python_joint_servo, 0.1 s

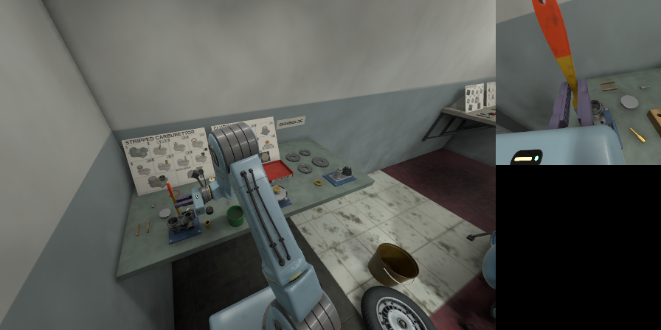R joints -13 38 -10 119 58 115 -15, 497 235 992, -2 100 0, 100 2 1, 11. Torso joints 465. Camera 20 151 1467, 74 -31 -60, -38 -92 0
arm.servo_j([-0.226, 0.668, -0.168, 2.074, 1.017, 2.010, -0.258])
arm.gripper.move(0.011)
torso.move(0.465)

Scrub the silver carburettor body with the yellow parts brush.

arm.servo_j([-0.222, 0.714, -0.179, 1.952, 1.017, 2.019, -0.184])
arm.gripper.move(0.000)
